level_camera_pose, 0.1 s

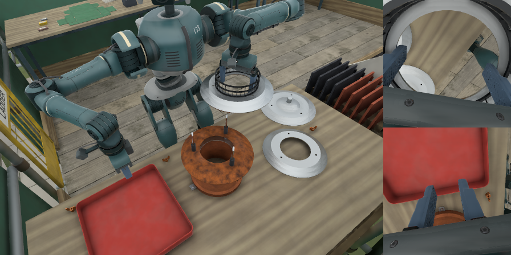R -254 606 388, 0 100 0, -54 0 84, 32. L 132 504 676, 0 100 -2, -79 1 61, 107. Base. Camera 829, -5 73 68, 100 7 0
R437651347500600500446500584032 L533626419500600498421501561107 B500500500

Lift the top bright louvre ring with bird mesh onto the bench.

R449646349500600500446500584032 L538633430500600499421500561110
